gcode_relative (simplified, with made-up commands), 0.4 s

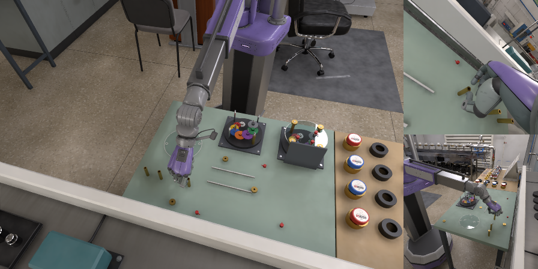R 800 222 49, 0 0 -100, 96 27 0, 5, tips 17 30 104, 18 65 105, 6 36 86, -9 31 78, -18 32 70. Base. Camera 1145 536 852, -52 -37 -77, -54 84 -4

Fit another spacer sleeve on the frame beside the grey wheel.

G91 G1 X0.3 Y0.1 Z-15.0 A0.0 B0.1 C-0.5 S5.0
